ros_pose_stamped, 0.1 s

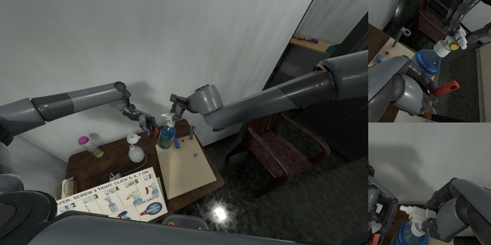R 502 92 415, -10 46 -88, 99 17 -3, 11, tips 15 34 123, 25 61 125, 6 63 125, -13 54 121. L 440 188 353, -81 -47 -34, -58 59 56, 0, tips 17 -39 123, 24 -57 124, 6 -54 124, -13 -42 57. Base. Head 6 49. Camera 128 9 804, 66 7 -75, 10 -100 0
right_pose: {position: {x: 0.5016, y: 0.0917, z: 0.4151}, orientation: {x: -0.630, y: -0.739, z: -0.144, w: 0.193}}
right_gripper: {position: 0.0114}
right_thumb: {thumb_x: 0.0150, thumb_y: 0.0339, thumb_z: 0.1226}
right_index: {index_x: 0.0247, index_y: 0.0605, index_z: 0.1252}
right_middle: {middle_x: 0.0056, middle_y: 0.0631, middle_z: 0.1250}
right_ring: {ring_x: -0.0132, ring_y: 0.0537, ring_z: 0.1206}
left_pose: {position: {x: 0.4401, y: 0.1884, z: 0.3527}, orientation: {x: 0.449, y: -0.685, z: -0.032, w: 0.572}}
left_gripper: {position: 0.0000}
left_thumb: {thumb_x: 0.0167, thumb_y: -0.0394, thumb_z: 0.1229}
left_index: {index_x: 0.0244, index_y: -0.0570, index_z: 0.1242}
left_middle: {middle_x: 0.0056, middle_y: -0.0535, middle_z: 0.1242}
left_ring: {ring_x: -0.0135, ring_y: -0.0422, ring_z: 0.0565}
base: {forward: 0.0000, left: 0.0000, turn_left: 0.000}
head: {pan: 0.100, tilt: 0.849}

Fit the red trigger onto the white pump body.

right_pose: {position: {x: 0.4855, y: 0.0967, z: 0.3793}, orientation: {x: -0.586, y: -0.767, z: -0.148, w: 0.216}}
right_gripper: {position: 0.0002}
right_thumb: {thumb_x: 0.0206, thumb_y: 0.0629, thumb_z: 0.1096}
right_index: {index_x: 0.0237, index_y: 0.0423, index_z: 0.1180}
right_middle: {middle_x: 0.0056, middle_y: 0.0521, middle_z: 0.1208}
right_ring: {ring_x: -0.0132, ring_y: 0.0525, ring_z: 0.1204}
left_pose: {position: {x: 0.4428, y: 0.1883, z: 0.3578}, orientation: {x: 0.420, y: -0.648, z: -0.023, w: 0.635}}
left_thumb: {thumb_x: 0.0207, thumb_y: -0.0680, thumb_z: 0.1088}
left_index: {index_x: 0.0234, index_y: -0.0421, index_z: 0.1180}
left_middle: {middle_x: 0.0056, middle_y: -0.0389, middle_z: 0.1157}
left_ring: {ring_x: -0.0134, ring_y: -0.0422, ring_z: 0.0565}
head: {pan: 0.101, tilt: 0.848}
